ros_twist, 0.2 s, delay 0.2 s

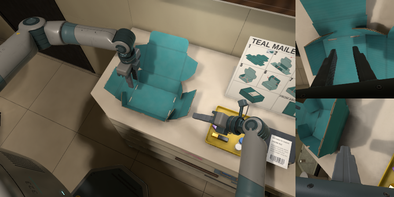R 629 -198 78, -3 78 -62, 36 -57 -74, 0. L 594 125 113, -5 -1 -100, 97 24 -5, 37. Base. Camera 282 -291 934, 31 33 -89, 61 -79 -9

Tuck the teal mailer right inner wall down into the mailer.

right_twist: {linear: {x: -0.001, y: 0.013, z: -0.049}, angular: {x: 0.00, y: 0.01, z: -0.01}}
right_gripper: {position: 0.055}
left_twist: {linear: {x: 0.007, y: 0.039, z: -0.070}, angular: {x: -0.04, y: 0.10, z: 0.00}}
left_gripper: {position: 0.112}
cmd_vel: {linear: {x: 0.000, y: 0.000}, angular: {z: 0.00}}
